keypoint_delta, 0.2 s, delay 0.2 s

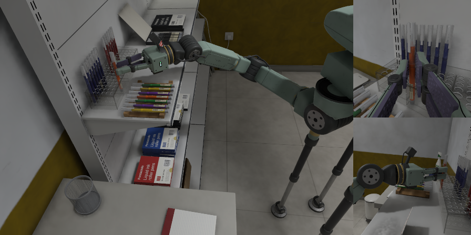R -207 409 686, -91 1 -42, -42 1 91, 10. Base. Camera 728, -5 68 74, 100 7 0

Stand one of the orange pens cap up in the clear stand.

R500506500498500504502500496 B500500500
